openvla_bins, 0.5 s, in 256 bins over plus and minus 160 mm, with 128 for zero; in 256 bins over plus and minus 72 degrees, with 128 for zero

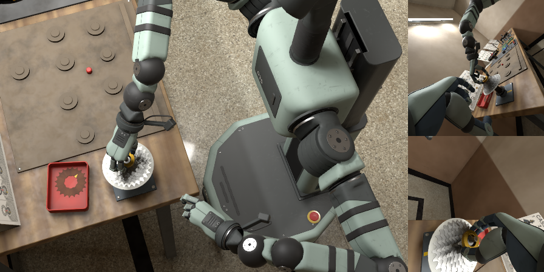R -188 57 1546, 0 37 93, -55 78 -31, 34, tips 12 15 104, 20 60 105, 6 62 105, -9 36 47. L -22 174 1462, -39 5 92, 69 68 25, 38, tips 13 -5 96, 13 -75 97, 5 -36 62, -8 -34 56. Base. Camera 2453, 1 -37 -93

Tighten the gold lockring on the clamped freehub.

127 128 128 127 160 210 59 128 128 128 128 128 128 128 128 128 128 128 128 128 128 128 128 128 128 120 128 128 128 128 128 128 128 128 128 128 128 128 128 128 128
